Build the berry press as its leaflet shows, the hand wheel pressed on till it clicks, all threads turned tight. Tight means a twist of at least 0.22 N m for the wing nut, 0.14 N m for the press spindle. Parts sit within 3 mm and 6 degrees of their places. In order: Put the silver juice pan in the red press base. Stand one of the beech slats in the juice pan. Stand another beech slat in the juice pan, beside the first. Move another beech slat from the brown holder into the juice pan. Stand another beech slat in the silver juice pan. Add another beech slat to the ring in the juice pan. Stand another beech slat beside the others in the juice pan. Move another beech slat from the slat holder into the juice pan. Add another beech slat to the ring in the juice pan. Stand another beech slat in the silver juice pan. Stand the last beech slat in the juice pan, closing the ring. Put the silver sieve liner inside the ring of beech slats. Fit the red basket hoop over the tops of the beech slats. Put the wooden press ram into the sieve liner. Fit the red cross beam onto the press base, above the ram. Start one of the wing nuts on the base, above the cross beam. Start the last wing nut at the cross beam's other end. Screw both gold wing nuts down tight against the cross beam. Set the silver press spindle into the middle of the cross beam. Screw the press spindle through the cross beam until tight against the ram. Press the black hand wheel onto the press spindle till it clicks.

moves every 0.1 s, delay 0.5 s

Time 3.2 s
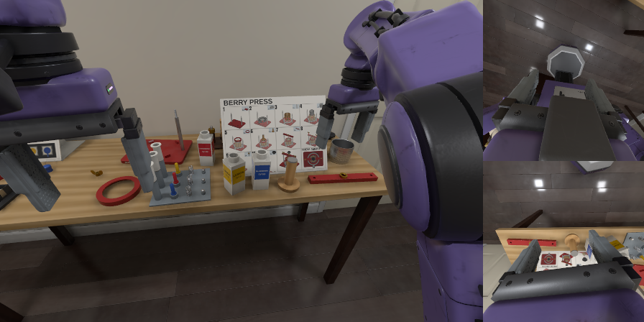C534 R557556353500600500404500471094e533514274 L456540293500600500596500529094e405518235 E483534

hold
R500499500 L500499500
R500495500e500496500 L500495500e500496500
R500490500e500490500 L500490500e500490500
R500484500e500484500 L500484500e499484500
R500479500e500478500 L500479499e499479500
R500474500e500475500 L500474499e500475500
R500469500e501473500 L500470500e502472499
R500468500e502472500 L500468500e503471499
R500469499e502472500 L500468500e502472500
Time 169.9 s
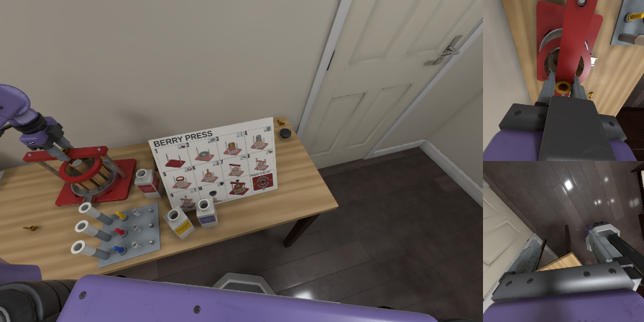C554 R675595315500600500484500401094e628551246 L348634353500600500510500401032e371571272 E506554

R497500500500501500500 L500498500
R483501500500505500500 L500484501
R466504499500510500500 L503468500500499500518
R445507499500517500500e511522470 L514457501500495500500
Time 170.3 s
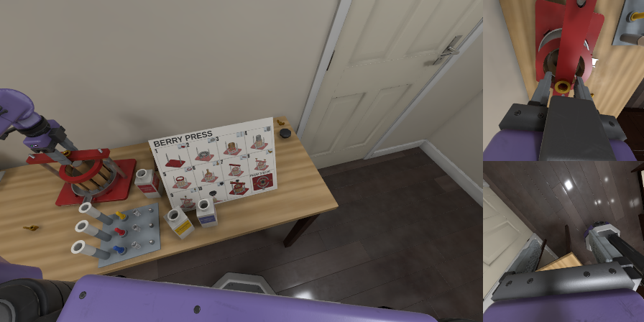C554 R675596315500600500484500401094e628551246 L348636353500600500510500401046e371573273 E506554

R430508499500522500500e512534472 L525457501500490500500
R422508500500527500500e510540477 L534472502500488500500
R420508500500530500500e507535485 L534488503500489500500
R419509499500531500500 L525500502
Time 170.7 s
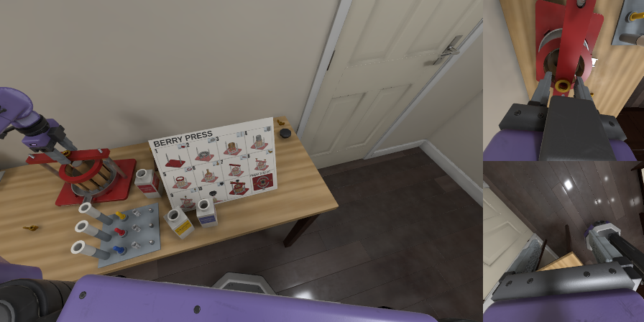C554 R672596315500600500482500402094e628551245 L348634353500600500510500400051e371573273 E506554

R418509499500531501500
R419509498500530501500
R422509498499527501500
R434508498499522501500
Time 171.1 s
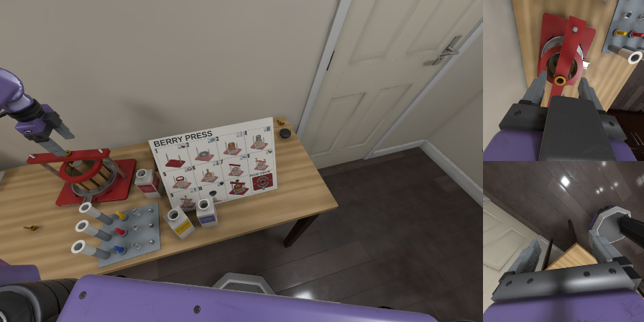C554 R650599315500600500458500409094e631560236 L356622354500600500520500402064e370570272 E506554

R449506499499516501500
R469504499
R485502500500504501500
hold
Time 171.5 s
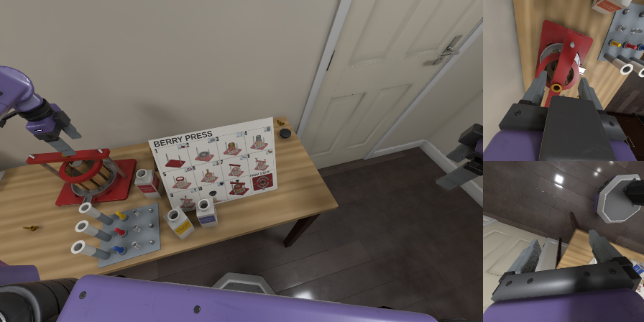C554 R624602315501600501429501429094e633566233 L361622354500600500524500403064e370570271 E506554

hold
hold
hold
hold
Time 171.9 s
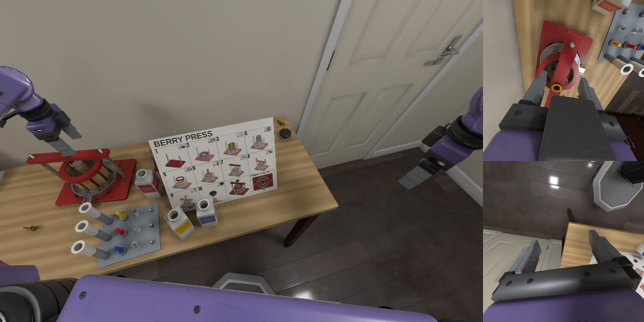C554 R608604315501600500418501443094e632562235 L361622354500600500524500403064e370570271 E506554

L500500500
L500501501
hold
hold
hold
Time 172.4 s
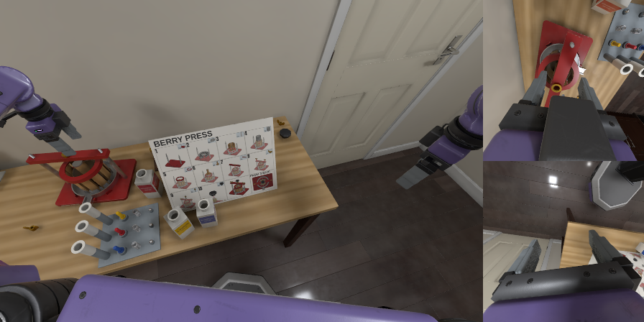C554 R607604315500600500418500443094e632562236 L361622354500600500524500403064e370570271 E506554

hold
B499500504
B495500516
B489500534
R498499499 L497499497 B483499551
B478499564
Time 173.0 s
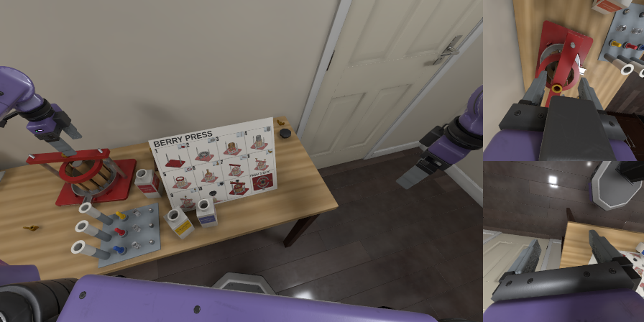C554 R607604315500600500418500443094e632562236 L361622354500600500524500403064e370570271 E506554

R497498498 L496499496500499500500 B476498571
B475498573
B477498570
B479499560
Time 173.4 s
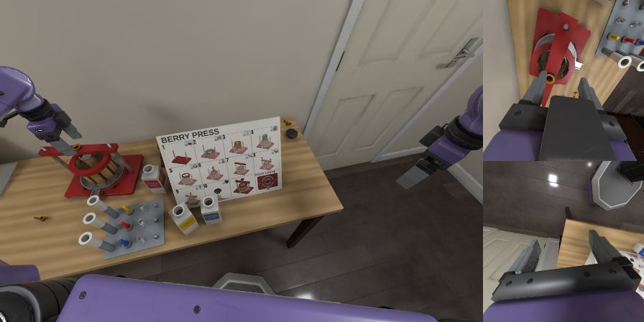C555 R607604314500600500418500443094e632562233 L360622354500600500524500403064e371570273 E506554

B484499547
B489500531
L502500501 B496500515
R502501501 L503501503 B505500507
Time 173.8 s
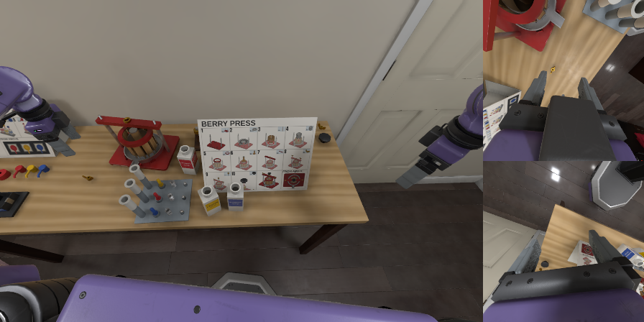C554 R607604315500600500418500443094e633561234 L360622354500600500525500403064e372570275 E506554

L503501503500501500500 B518500511
L502501504 B532500522
L499502503 B544501531
B554502538
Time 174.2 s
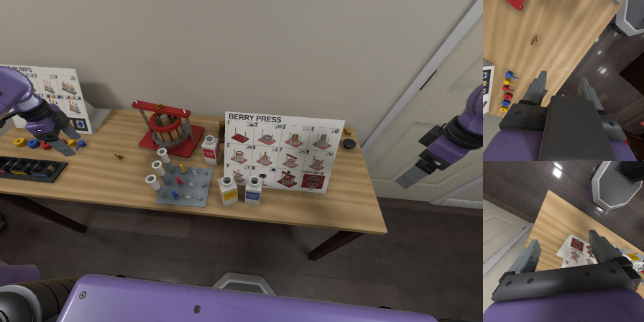C554 R607603315500600500418500443094e632561236 L360622354500600500525500403064e371570272 E506554

B561502543
R499500502 B566503545
L500500500 B568503547
B567503547
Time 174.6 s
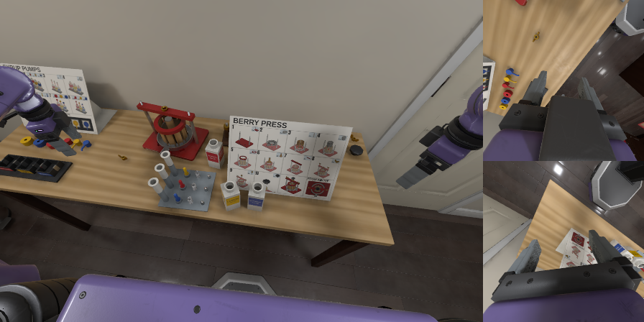C554 R607604315500600500418500443094e631562234 L360622355500600500524500403064e370570272 E506554

B564502542
B557502539
B549502534
B537501527
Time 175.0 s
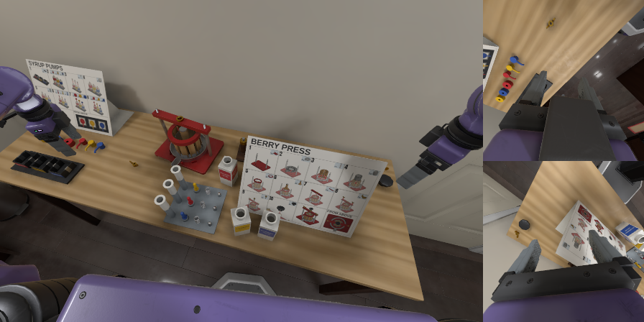C554 R607604315500600500418500443094e632562230 L360622354500600500524500403064e371570270 E506554

L500498497 B525501515
R501499495 L501498498 B511500507
hold
hold
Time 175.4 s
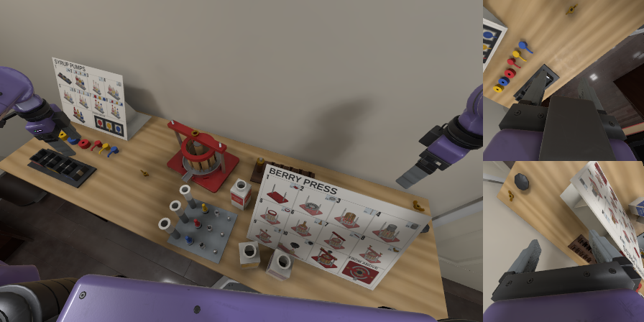C555 R607604315500600499418500443094e632561230 L360623353500600500524500403064e371570269 E506554

hold
hold
hold
hold
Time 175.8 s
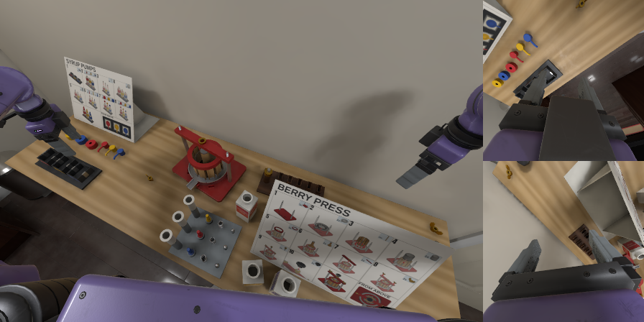C555 R607604314500600499418500443094e632561235 L361623354500600500524500403064e370570270 E506554

hold
hold
L510512500500496500500
L520525502500492500500
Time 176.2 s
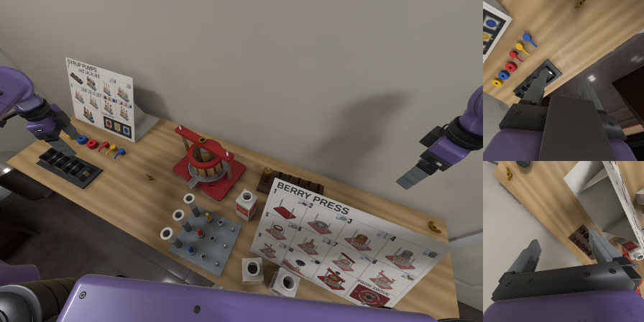C554 R607604315500600500418500443094e632562236 L361622354500600500524500403064e370570271 E506554

L533542503500486500500
L541550503500481500500
L547557503500477500500
L549559503500476500500
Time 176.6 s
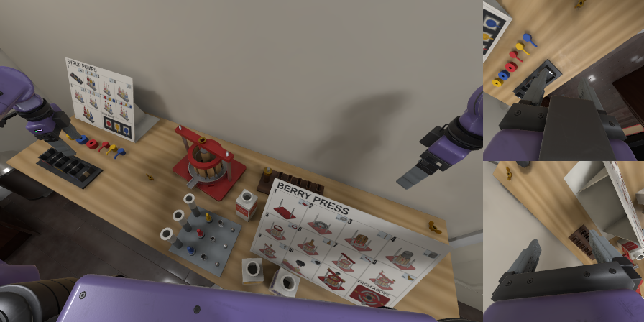C554 R607604315500600500418500443094e632562236 L361622354500600500524500403064e370570271 E506554

L549560503500475500500
L549559503501475500500
L548558503501476499500e512514521
L546555503501478499500e514517522
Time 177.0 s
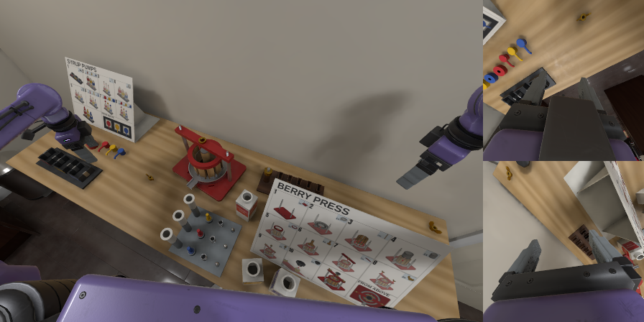C554 R607604315500600500418500443094e632562236 L371635355500600500539500408064e371571271 E506554

L538546502500483499500
L530535502500488500500
L517521501501493500500
L508510501
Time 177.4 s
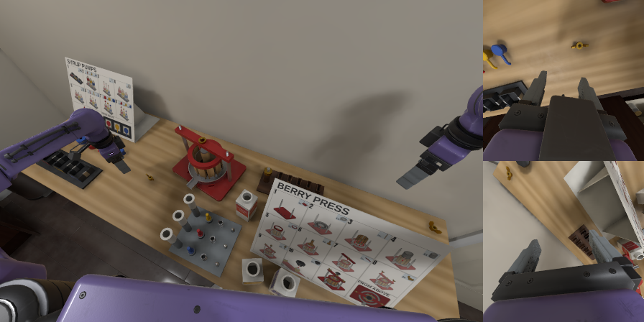C554 R607604315500600500418500443094e632562236 L387655356499600500564500423064e373574277 E506554

hold
L500500500500500500500
hold
hold
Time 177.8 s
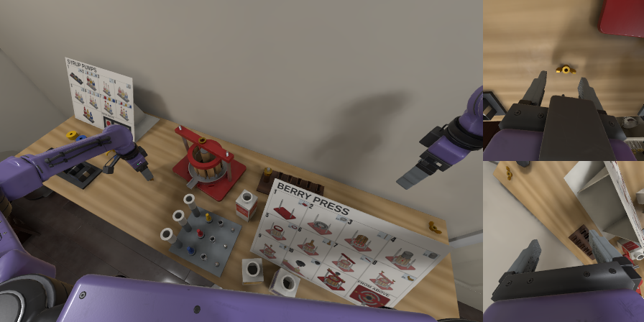C554 R607604315500600500418500443094e632562235 L400671357500600500578500437064e378579284 E506554

L500507500500498500500
L499515501499495500500
L499521500499495500500
L500521501
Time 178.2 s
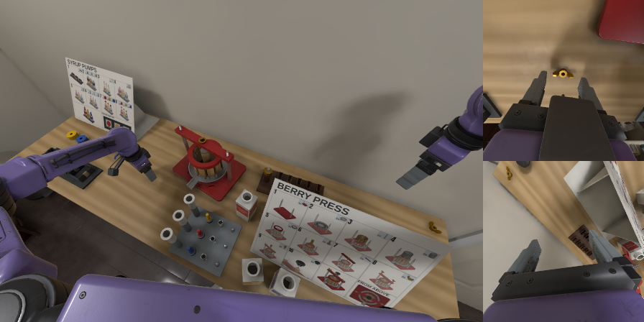C554 R607604315500600500418500443094e632562236 L401672357500600500579500438064e379580285 E506554

L500515500
L500508500500500500460
L500502500500500500460
L500500500500500500460
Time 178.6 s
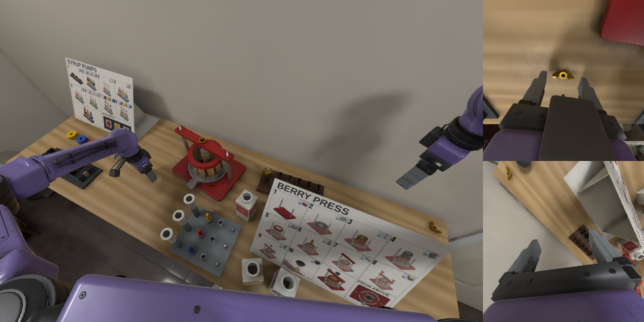C554 R607604315500600500418500443094e632562236 L401675357500600500581500441064e379581286 E506554

L500500500501500500490
L500497500501500500490
L500482500500498500490
L501464501500495500500
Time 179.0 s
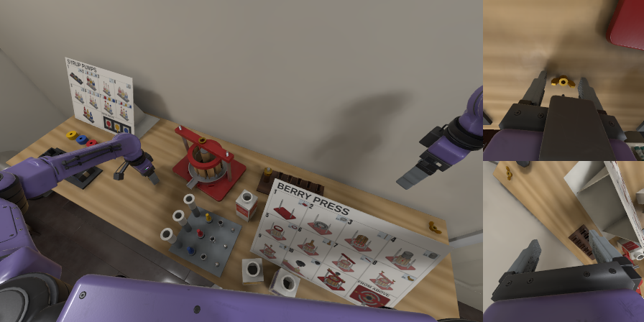C554 R607604315500600500418500443094e632562235 L401680357500600499582499442050e381582288 E506554

L505442503500487500500
L509428506500480500500e491479491
L516421510500473500500e495479496
L523421515499469500500
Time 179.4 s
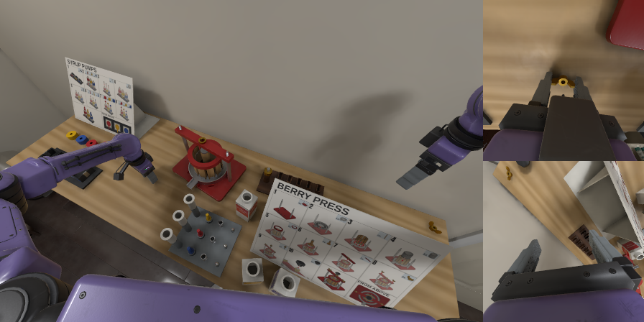C554 R607604315500600500418500443094e632562236 L401679357500600500582500442044e381582288 E506554

L533427522499466500500
L542434529499465500500
L551443535500464500500
L557451539500465500500e541479540
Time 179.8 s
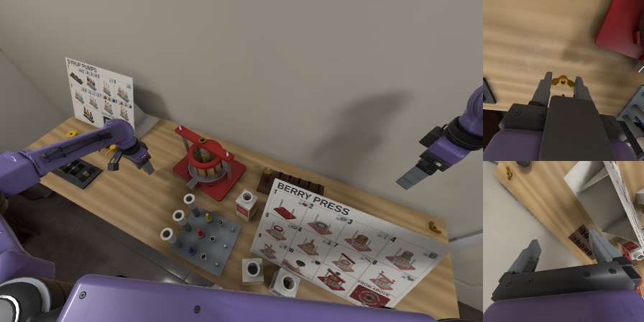C554 R607604315500600500418500443094e632562236 L403661359500600500590500455044e378576285 E506554

L560459541501467500500e548481541
L560467540501470500500e554485541
L550483534501476500500e548492532
L538498525501482500500
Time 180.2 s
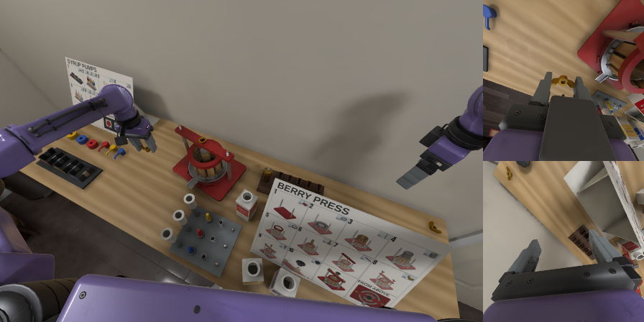C554 R607604315500600500418500443094e632562236 L413637366500600500600500492044e381569288 E506554

L521507514501489500500
hold
hold
hold
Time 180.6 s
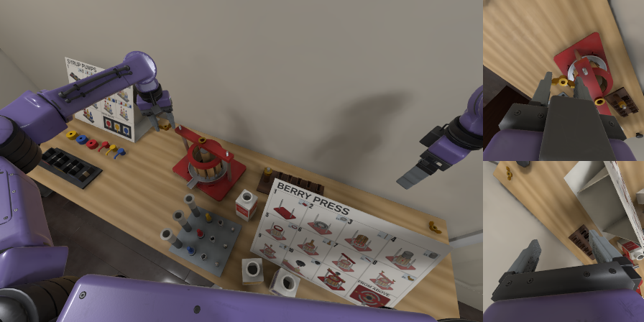C554 R607604315500600500418500443094e632562236 L433623379500600500596500529044e395562302 E506554

hold
hold
L500501500499500500500
L499502500
